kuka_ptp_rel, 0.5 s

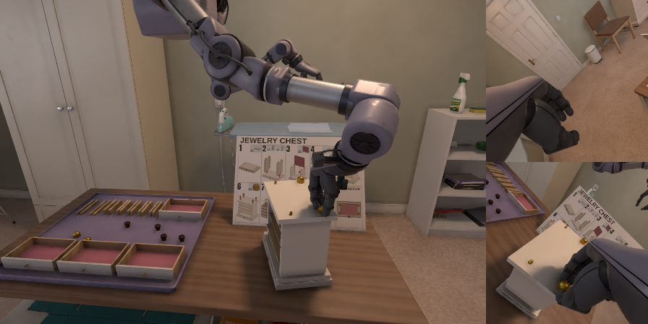R joints 39 22 40 46 -105 -128, 475 -408 1028, 0 0 -100, -39 92 0, 17, tips 15 30 124, 22 61 125, 5 63 125, -11 40 66, -27 38 60. L joints -3 8 129 5 -83 -1, 447 299 1191, 11 6 -99, -99 8 -10, 25, tips 15 -27 124, 22 -67 125, 5 -66 125, -13 -67 122, -32 -68 110. Torso joints 734. Base. Camera 429 -957 1329, -21 91 -35, 97 22 -2

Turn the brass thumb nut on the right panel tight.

R: PTP_REL {A1 -12.31, A2 5.19, A3 18.59, A4 14.61, A5 9.36, A6 27.48}
R: GRIP(9.5)
R: SET_thumb({thumb_x 0.1, thumb_y 3.6, thumb_z -0.4})
R: SET_index({index_x 0.3, index_y -2.9, index_z -0.4})
R: SET_middle({middle_x 0.0, middle_y -4.4, middle_z -0.6})
L: PTP_REL {A1 -0.02, A2 -0.09, A3 0.02, A4 -0.05, A5 -0.01, A6 -0.04}
L: GRIP(24.8)
